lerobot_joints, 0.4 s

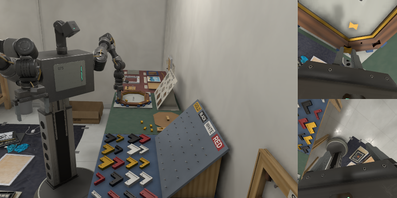R joints 146 46 -133 113 -78 34 147, 449 -374 1171, 0 0 -100, 0 -100 0, 110. L joints 63 138 -127 127 -33 -11 -48, -49 565 863, 0 0 -100, 92 -40 0, 23. Torso joints 757. Base. Camera 1445 -761 1643, -61 70 -37, 75 67 5
{"right_j1.pos": 146.3, "right_j2.pos": 45.6, "right_j3.pos": -132.6, "right_j4.pos": 112.9, "right_j5.pos": -78.1, "right_j6.pos": 34.2, "right_j7.pos": 146.5, "right_grip.pos": 100, "left_j1.pos": 62.9, "left_j2.pos": 137.9, "left_j3.pos": -126.9, "left_j4.pos": 126.9, "left_j5.pos": -32.7, "left_j6.pos": -11.4, "left_j7.pos": -47.8, "left_grip.pos": 21, "t1.pos": 757.0, "forward.pos": 0.0, "left.pos": 0.0, "turn_left.pos": 0.0}

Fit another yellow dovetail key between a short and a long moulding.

{"right_j1.pos": 146.4, "right_j2.pos": 45.4, "right_j3.pos": -132.4, "right_j4.pos": 113.2, "right_j5.pos": -78.1, "right_j6.pos": 34.3, "right_j7.pos": 146.9, "right_grip.pos": 100, "left_j1.pos": 63.4, "left_j2.pos": 137.5, "left_j3.pos": -127.2, "left_j4.pos": 126.2, "left_j5.pos": -32.6, "left_j6.pos": -11.2, "left_j7.pos": -48.0, "left_grip.pos": 18, "t1.pos": 757.0, "forward.pos": 0.0, "left.pos": -0.1, "turn_left.pos": 0.0}
